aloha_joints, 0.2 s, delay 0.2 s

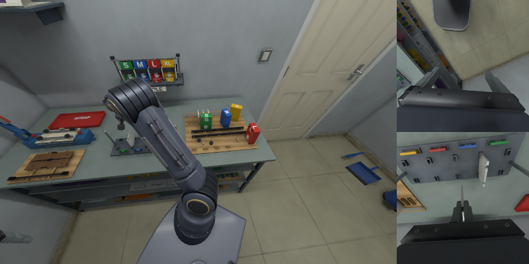R joints -14 40 -38 78 -16 46 52, 583 -403 190, 21 -33 -92, 84 54 0, 5. L joints -15 12 2 98 -20 77 24, 409 175 302, 0 0 -100, 0 100 0, 110. Torso joints 566. Base. Head -63 49. Camera 8 -70 737, 29 -59 -75, -89 -45 0
[-0.269, 0.210, 0.043, 1.707, -0.351, 1.349, 0.411, 1.00, -0.236, 0.690, -0.658, 1.370, -0.285, 0.803, 0.900, 0.05, 0.566, 0.000, 0.000, 0.000, -1.106, 0.854]

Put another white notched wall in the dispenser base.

[-0.269, 0.210, 0.043, 1.708, -0.350, 1.350, 0.411, 1.00, -0.307, 0.870, -0.632, 1.160, -0.255, 0.915, 1.019, 0.00, 0.566, 0.000, 0.000, 0.000, -1.104, 0.854]
